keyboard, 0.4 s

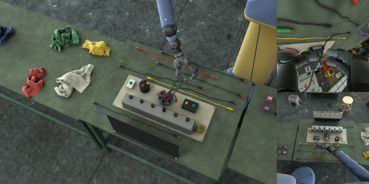R 188 1646 946, 34 66 -67, 86 -50 -5, 17, tips 0 -21 159, 15 19 160, -15 19 160. Base. Camera 2623, -8 88 47, 100 9 0

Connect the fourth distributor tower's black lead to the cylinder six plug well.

> d84 f11 s36 i5 q22 j21
